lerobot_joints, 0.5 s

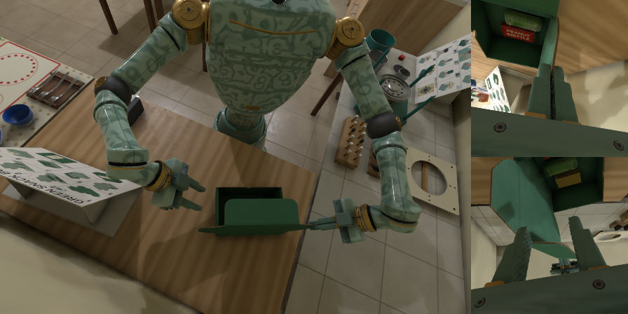R joints 75 43 -49 85 129 -97 -21, 582 -184 1007, 11 65 -75, -99 11 -6, 41. L joints 78 29 -53 59 129 -99 -34, 635 155 948, 3 -67 -74, 100 5 -1, 2. Torso joints 278. Base. Camera 746 -153 1587, -45 10 -89, -1 99 12
{"right_j1.pos": 75.3, "right_j2.pos": 43.3, "right_j3.pos": -49.4, "right_j4.pos": 84.8, "right_j5.pos": 129.0, "right_j6.pos": -97.4, "right_j7.pos": -20.9, "right_grip.pos": 37, "left_j1.pos": 77.8, "left_j2.pos": 28.9, "left_j3.pos": -53.2, "left_j4.pos": 58.7, "left_j5.pos": 128.8, "left_j6.pos": -99.5, "left_j7.pos": -34.3, "left_grip.pos": 2, "t1.pos": 278.4, "forward.pos": 0.0, "left.pos": 0.0, "turn_left.pos": 0.0}

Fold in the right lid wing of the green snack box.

{"right_j1.pos": 79.5, "right_j2.pos": 31.0, "right_j3.pos": -47.4, "right_j4.pos": 55.8, "right_j5.pos": 129.3, "right_j6.pos": -105.3, "right_j7.pos": -43.6, "right_grip.pos": 39, "left_j1.pos": 77.8, "left_j2.pos": 28.9, "left_j3.pos": -53.1, "left_j4.pos": 58.7, "left_j5.pos": 128.9, "left_j6.pos": -99.5, "left_j7.pos": -34.4, "left_grip.pos": 0, "t1.pos": 278.4, "forward.pos": 0.2, "left.pos": 0.0, "turn_left.pos": 0.0}
